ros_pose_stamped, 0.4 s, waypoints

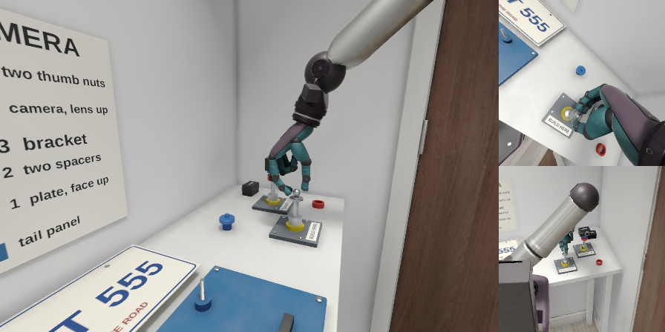R 436 -178 105, -31 -9 -95, 91 26 -32, 20, tips 15 29 124, 24 65 125, 6 64 125, -10 41 66, -21 40 59. Base. Camera 240 272 259, 56 -80 -22, -82 -58 1
pose: {position: {x: 0.4356, y: -0.1781, z: 0.1051}, orientation: {x: -0.595, y: -0.788, z: 0.129, w: 0.098}}
gripper: {position: 0.0204}
thumb: {thumb_x: 0.0149, thumb_y: 0.0293, thumb_z: 0.1243}
index: {index_x: 0.0238, index_y: 0.0648, index_z: 0.1253}
middle: {middle_x: 0.0061, middle_y: 0.0645, middle_z: 0.1252}
ring: {ring_x: -0.0098, ring_y: 0.0406, ring_z: 0.0661}
little: {little_x: -0.0212, little_y: 0.0396, little_z: 0.0594}
base: {forward: 0.0000, left: 0.0000, turn_left: 0.000}

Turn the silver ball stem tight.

pose: {position: {x: 0.4335, y: -0.1765, z: 0.1029}, orientation: {x: -0.147, y: -0.976, z: 0.157, w: 0.024}}
gripper: {position: 0.0200}
thumb: {thumb_x: 0.0147, thumb_y: 0.0294, thumb_z: 0.1244}
index: {index_x: 0.0236, index_y: 0.0640, index_z: 0.1252}
middle: {middle_x: 0.0061, middle_y: 0.0646, middle_z: 0.1251}
ring: {ring_x: -0.0099, ring_y: 0.0408, ring_z: 0.0659}
little: {little_x: -0.0218, little_y: 0.0396, little_z: 0.0594}
